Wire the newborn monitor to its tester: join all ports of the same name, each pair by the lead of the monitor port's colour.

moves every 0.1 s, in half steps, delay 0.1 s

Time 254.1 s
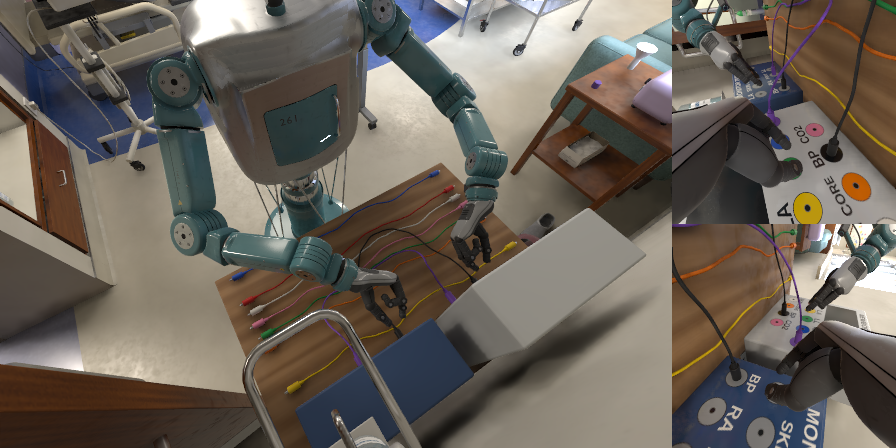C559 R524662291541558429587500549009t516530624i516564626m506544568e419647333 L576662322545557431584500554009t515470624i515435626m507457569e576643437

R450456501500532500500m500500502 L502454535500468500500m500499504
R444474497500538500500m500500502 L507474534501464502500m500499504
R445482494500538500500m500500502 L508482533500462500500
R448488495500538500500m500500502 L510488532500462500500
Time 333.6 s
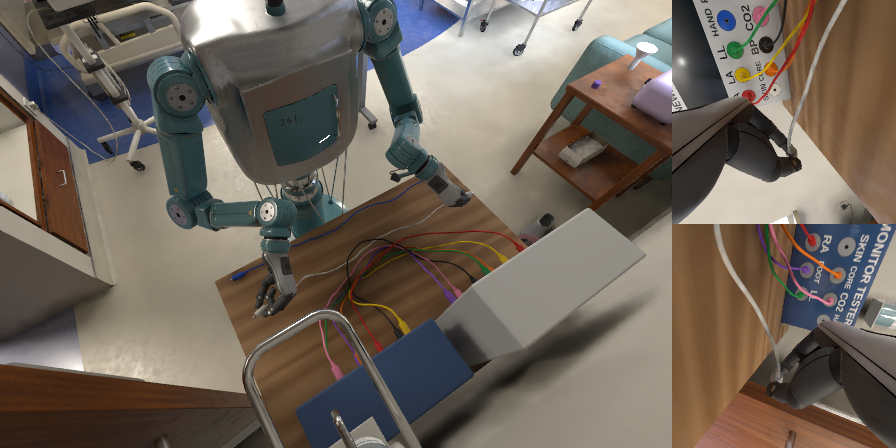C559 R453673297442557442571500430004t515533624i516558625m507544564e398666361 L580671372578558525469500595003t516466625i516442626m507456564e550666449

R545448481500468500500 L517450457500538500500t501487496i502512496
R545458484500468500500 L522462465500540500500t501489497i502511496
R545466488499468498500 L527470472500540500500t501488496i502512495
R548472492499468498500 L529474475500538500500t501486496i502514495
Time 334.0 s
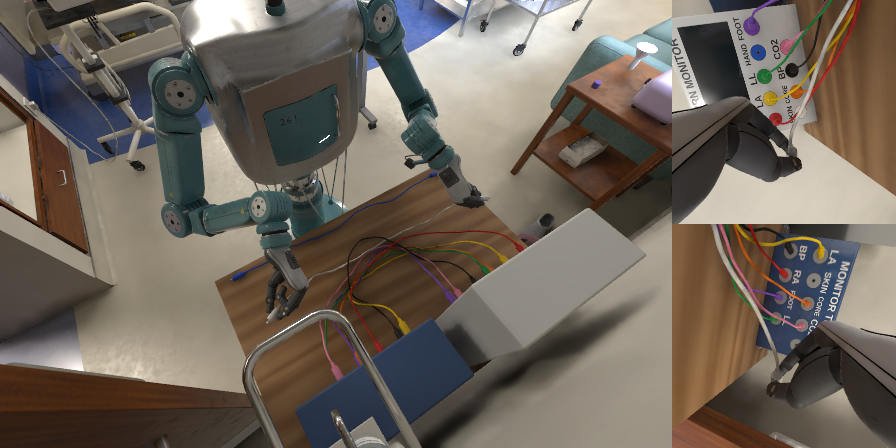C559 R462663293455557431584501446004t515533624i516558625m507544563e400662353 L583661363582557506493500600003t516466625i516441626m507455563e559661447

R548478492500468500500 L531480479500538500500t501488496i501512496
R549482493500468500500 L534484482500540500500t501491497i501509497
R548486496500468500500 L536488485498540501500t501489497i502511497
R548490499500468500500 L537490487498540501500t500487496i502513496
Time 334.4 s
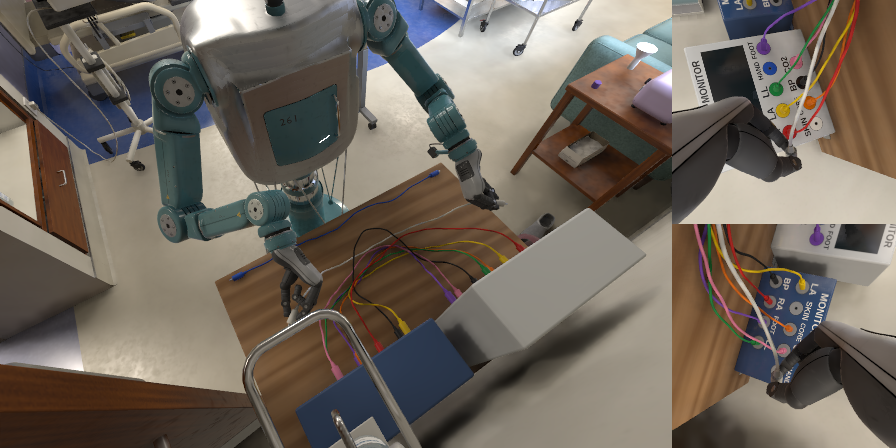C559 R475657291475557422595500470004t515533624i516558625m507544563e401659347 L590656356579557479526499597003t516466625i516441626m507455563e569653454

R547492497502468499500 L538494488501538502500t501485495i503515495
R549494498502466499500 L538496488501538502500t501484495i503517494
R550496499499466498500t501509498i501492498m500501499 L538502488500540500500t501483494i503519493
R550498499499468498500t501508498i501493498 L540506487498540501500t501482494i502520492
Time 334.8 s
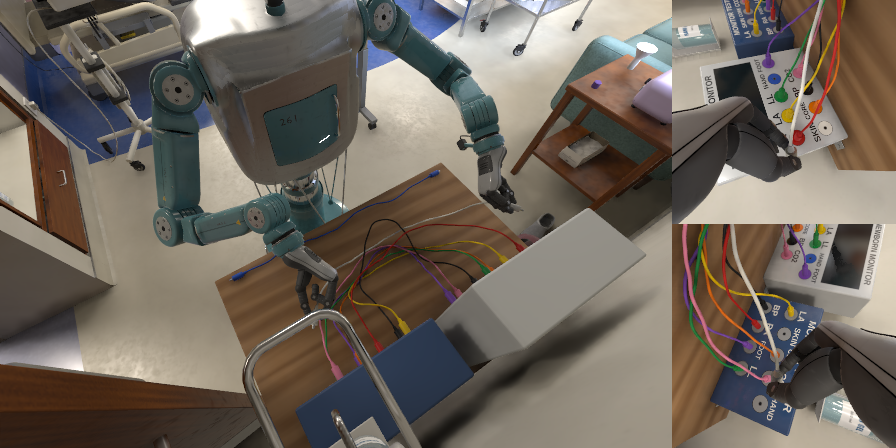C559 R484655290491557419599500490004t515533624i516558625m507544563e401655343 L597654353572557461548499587002t516465624i516441626m507455563e579641461

R549500498500468500500t501507498i501494498 L540514487499540503500
R548500496500466500500t500507498i501492498 L539524486501538502500
R548502496500466500500t500509497i501491497 L536550485500536500500t501485495i503517494
R548502496500468500500t501511497i502489497 L528574484498532501500t500490497i502511496
